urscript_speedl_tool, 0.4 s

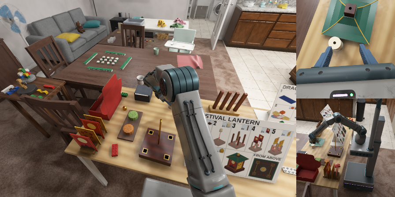R 143 615 620, 57 81 8, 14 0 -99, 66. Base. Camera 725, 0 69 72, 100 0 0

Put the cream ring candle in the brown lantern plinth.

speedl(in_tool([0.037, -0.090, 0.018, -0.42, -0.01, 0.57]), a=5)
rq_move(102)
set_base([0.000, 0.000, 0.000])
